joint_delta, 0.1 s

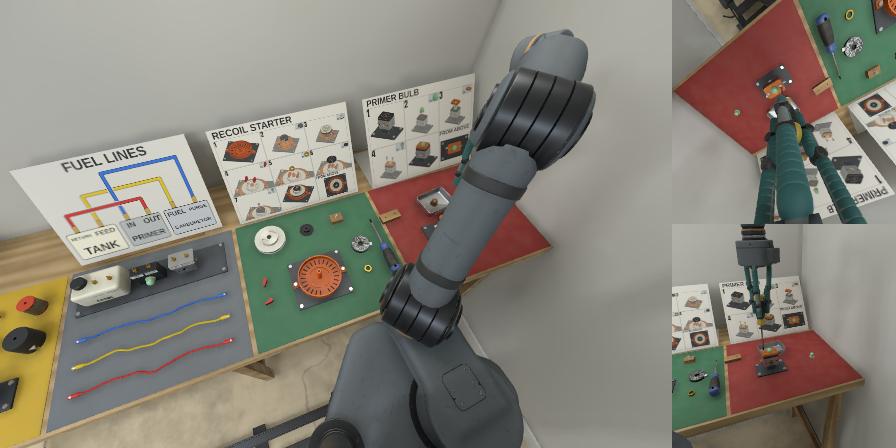R joints -43 55 24 84 -25 86 94, 544 30 245, -1 0 -100, -75 66 1, 31. Torso joints 832. Camera 5 192 772, 51 18 -84, 33 -94 0

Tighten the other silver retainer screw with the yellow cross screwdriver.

R538451486522503489231484
